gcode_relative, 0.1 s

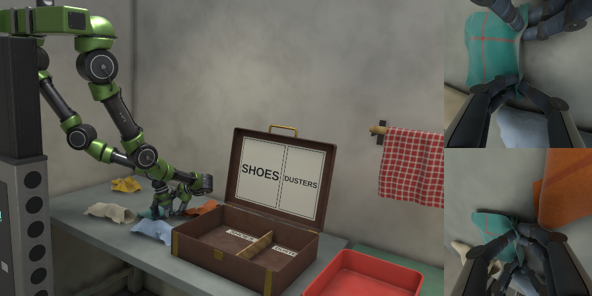R 492 -224 807, -15 43 -89, 0 -90 -43, 0, tips 0 -10 144, 12 8 145, -12 5 147. L 401 -222 806, 16 34 -93, 0 -94 -35, 0, tips 0 8 144, 12 -9 147, -12 -7 145. Base. Camera -783 -1378 1532, 80 56 -23, 58 -81 5

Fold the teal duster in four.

T1 G91 G1 X0.0 Y0.0 Z0.0 A0.0 B0.0 C0.0 S15.0
T1 M100 (thumb) 0.0 -8.0 1.5
T1 M100 (index) 0.0 6.2 1.0
T1 M100 (middle) 0.0 9.7 1.0
T2 G91 G1 X0.0 Y0.0 Z0.0 A0.0 B0.0 C0.0 S14.7
T2 M100 (thumb) 0.0 8.1 2.0
T2 M100 (index) 0.0 -7.9 1.4
T2 M100 (middle) 0.0 -6.7 1.5
